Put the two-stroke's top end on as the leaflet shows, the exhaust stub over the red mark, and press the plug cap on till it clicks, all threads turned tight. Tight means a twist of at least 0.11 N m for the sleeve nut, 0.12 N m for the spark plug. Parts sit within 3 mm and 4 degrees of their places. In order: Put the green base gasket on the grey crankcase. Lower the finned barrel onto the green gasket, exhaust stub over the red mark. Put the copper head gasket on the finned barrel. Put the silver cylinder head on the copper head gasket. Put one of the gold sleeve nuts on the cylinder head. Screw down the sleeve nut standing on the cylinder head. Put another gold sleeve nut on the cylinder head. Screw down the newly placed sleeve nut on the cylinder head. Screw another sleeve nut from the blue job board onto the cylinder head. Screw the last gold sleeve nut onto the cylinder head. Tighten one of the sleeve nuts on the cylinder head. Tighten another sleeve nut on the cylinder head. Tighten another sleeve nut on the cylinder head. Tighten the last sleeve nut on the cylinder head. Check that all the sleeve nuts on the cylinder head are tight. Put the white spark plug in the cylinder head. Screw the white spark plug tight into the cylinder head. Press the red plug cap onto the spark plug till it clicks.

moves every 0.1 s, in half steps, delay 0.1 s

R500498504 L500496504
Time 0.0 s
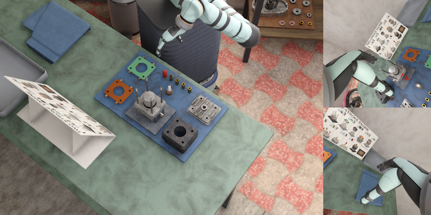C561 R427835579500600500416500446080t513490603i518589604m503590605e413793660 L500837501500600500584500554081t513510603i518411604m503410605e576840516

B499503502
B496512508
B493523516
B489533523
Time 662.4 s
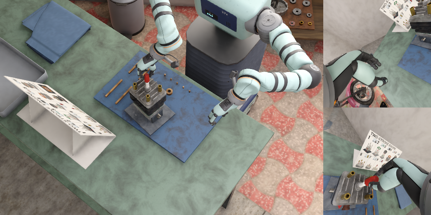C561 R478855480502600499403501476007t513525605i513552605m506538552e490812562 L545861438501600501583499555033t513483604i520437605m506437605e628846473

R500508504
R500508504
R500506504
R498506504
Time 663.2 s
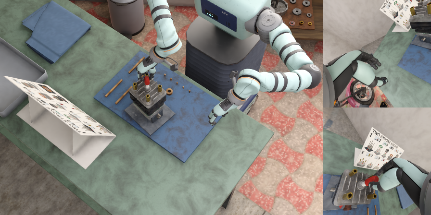C561 R478860480502600499403502476007t513525605i513552605m506538552e488814562 L545861438501600501583499555033t513483604i520437605m506437605e628846473

R500506506
R500504504
hold
hold
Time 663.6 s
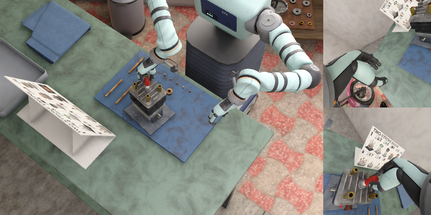C561 R478862480502600499403502476007t513525605i513552605m506538552e487814562 L545861438501600501583499555033t513483604i520437605m506437605e628846473

Rt502512496
R500502504t503521492i503481493m500500501
R500508504t505531486i506472486
R500510504t504531485i506471485
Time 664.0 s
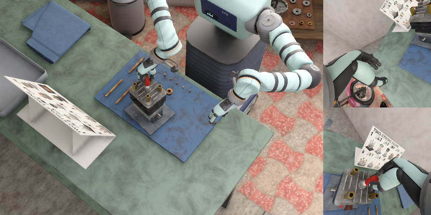C561 R478862480502600499403502476006t513526604i513552605m506538553e487814562 L545861438500600501583499555033t513483604i520437605m506437605e628846473

R498512502
R498514502
R498516502m500500499
R498516502
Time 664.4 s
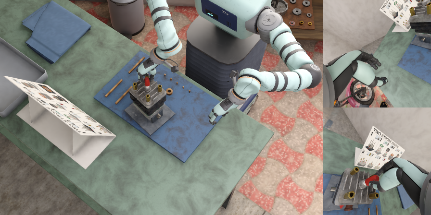C561 R478862481502600499403501476005t514527604i513552605m506538553e487814561 L545861438500600501583499555033t513483604i520437605m506437605e628846473

hold
R498518502
hold
hold
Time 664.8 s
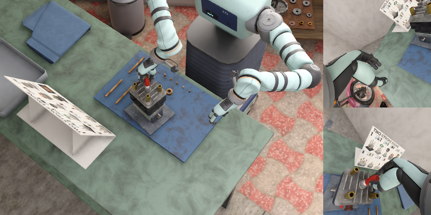C561 R478863481502600499403501476005t514528604i513552605m506538552e487814561 L545861438500600501583499555033t513483604i520437605m506437605e628846473

hold
hold
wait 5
R500522502
R500526502
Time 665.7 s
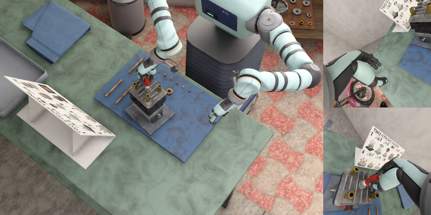C561 R478863481502600499403501476005t514528604i513552605m506538552e487815561 L545861438500600501583499555033t513483604i520437605m506437605e627846473

R498528502
R498528502
R498530502
hold
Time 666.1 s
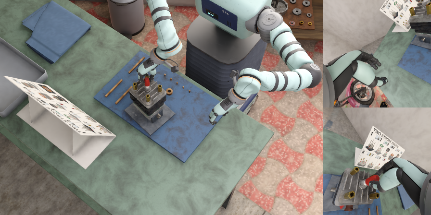C561 R478863481501600498403501476005t514528604i513552605m506538552e487815561 L545861439500600501583499555033t513483604i520437605m506437605e627846473

R498532502
hold
hold
hold
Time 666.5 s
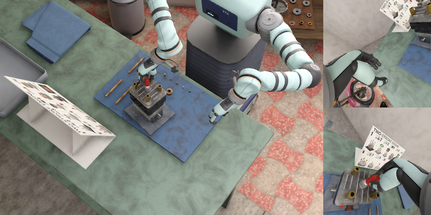C561 R478863481502600498403501476005t514528603i513553605m506538552e487815561 L545861438500600501583499555033t513483604i520437605m506437605e627846473

hold
hold
R496532500
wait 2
R498516502
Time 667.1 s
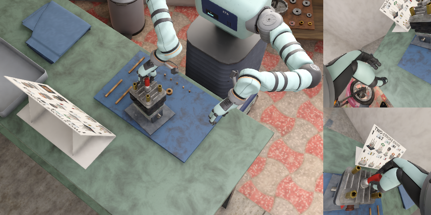C561 R478866480502600499403502476006t513527604i513552605m506538552e486816561 L545861438500600501583499555033t513483604i520437605m506437605e627846473

hold
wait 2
R498512502
R498506502
R498500502
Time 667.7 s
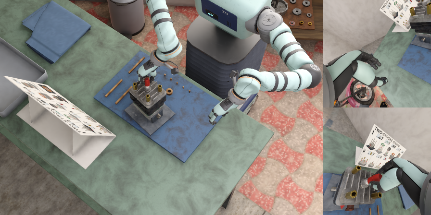C561 R478865481502600499403502476005t513527604i513552605m506538552e486815561 L545861438500600501583499555033t513483604i520437605m506437605e628846473

R498496502
R498492504
R498488504
R498488504
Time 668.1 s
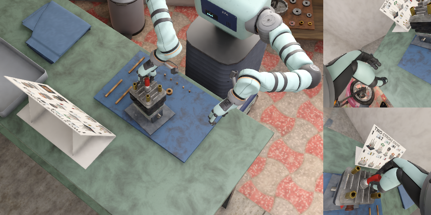C561 R478865480502600500403502476006t513526604i513552605m506538552e487815561 L545861438501600501583499555033t513483604i520437605m506437605e628846473

R500490504
R500492504
R500494504
hold
hold
R500496504
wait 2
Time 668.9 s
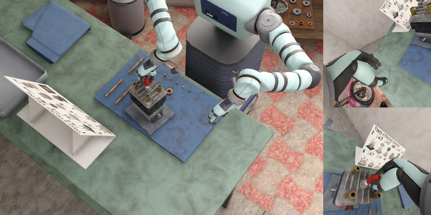C561 R478865480502600499403502476006t513526604i514552605m506538552e487815561 L545861438501600501583499555033t513483604i520437605m506437605e628846473

hold
Rt503524491i504477490
Rt501509498i501492498
R500496504t500499500i499500500
Rt500499500i499501500
Rt500499499i500501499
Rt500498499i500502499
Rt500494500i500505500m500500501
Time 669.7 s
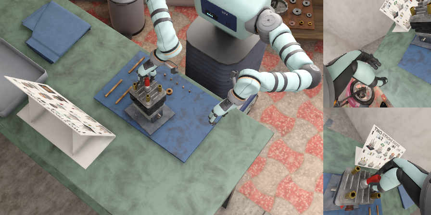C561 R478864480502600499403502476010t512524604i513554606m506538552e487815561 L545861438500600501583499555033t513483604i520437605m506437605e628846473

Rt500489500i500512500m500499505
Ri500510500
R500498504t500494500i500506500m500500505
Rm500500505
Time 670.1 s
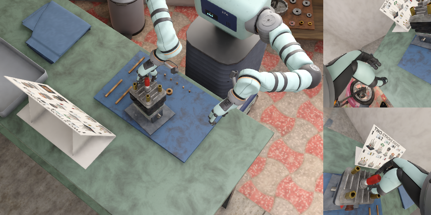C561 R478864480502600499403502476024t512514604i513565605m506537557e487815561 L545861438501600501583499555033t513483604i520437605m506437605e628846473

Rm499500505
hold
Rm500500502
hold
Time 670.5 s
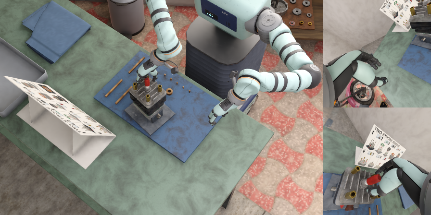C561 R478864480502600499403502476026t512512604i513566605m505537562e487815561 L545861438501600501583499555033t513483604i520437605m506437605e628846473

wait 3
R500494504
R500482504
R498466504
R498450504
